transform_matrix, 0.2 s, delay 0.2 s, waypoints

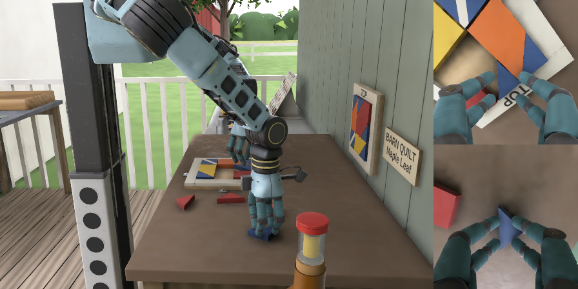R 406 -359 26, 0 0 -100, 24 -97 0, 14, tips 19 -15 131, 19 15 131, -19 16 131, -19 -16 131. L 360 19 53, 0 0 -100, 71 70 0, 31, tips 18 25 131, 19 -22 131, -19 -23 131, -19 22 131. Base. Camera 365 -1114 446, -8 95 -29, 100 7 -3
right matrix: 0.971 0.239 0.002 0.406 0.239 -0.971 0.000 -0.359 0.002 0.001 -1.000 0.026; gripper: 0.014; thumb: 0.019 -0.015 0.131; index: 0.019 0.015 0.131; middle: -0.019 0.016 0.131; ring: -0.019 -0.016 0.131
left matrix: -0.702 0.713 0.004 0.360 0.713 0.702 0.001 0.019 -0.001 0.004 -1.000 0.053; gripper: 0.031; thumb: 0.018 0.025 0.131; index: 0.019 -0.022 0.131; middle: -0.019 -0.023 0.131; ring: -0.019 0.022 0.131
base: 0.000 0.000 0.000

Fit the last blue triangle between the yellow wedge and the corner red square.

right matrix: 0.969 0.247 0.003 0.406 0.247 -0.969 -0.001 -0.359 0.002 0.002 -1.000 0.026; gripper: 0.000; thumb: 0.019 -0.008 0.129; index: 0.019 0.007 0.128; middle: -0.019 0.008 0.128; ring: -0.019 -0.008 0.128
left matrix: -0.501 0.866 -0.004 0.355 0.866 0.501 0.001 0.085 0.003 -0.003 -1.000 0.077; gripper: 0.029; thumb: 0.018 0.023 0.131; index: 0.019 -0.023 0.131; ring: -0.019 0.024 0.131
base: 0.000 0.000 0.001
